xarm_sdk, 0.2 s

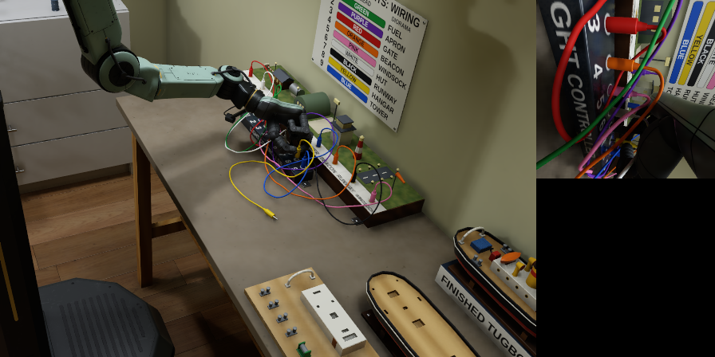R 614 -91 56, 5 -86 -51, 100 3 6, 0, tips 20 44 128, 24 67 131, 8 55 76, -13 52 67. Base. Camera -91 -1141 916, 41 69 -60, 89 -44 10
arm.set_servo_cartesian([613.5, -91.2, 55.8, 173.8, 59.0, 86.4])
arm.set_gripper_position(0)
arm.move_thumb(20.3, 43.9, 128.4)
arm.move_index(24.5, 66.9, 131.5)
arm.move_middle(8.2, 54.5, 75.5)
arm.move_ring(-13.4, 52.1, 67.1)
base.move(0.0, 0.0, 0.0)

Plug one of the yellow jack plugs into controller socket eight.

arm.set_servo_cartesian([612.0, -89.7, 53.7, 174.1, 59.0, 86.7])
arm.move_thumb(24.7, 61.8, 118.2)
arm.move_index(28.6, 49.4, 120.2)
arm.move_middle(8.2, 54.5, 75.4)
arm.move_ring(-13.4, 52.2, 67.1)
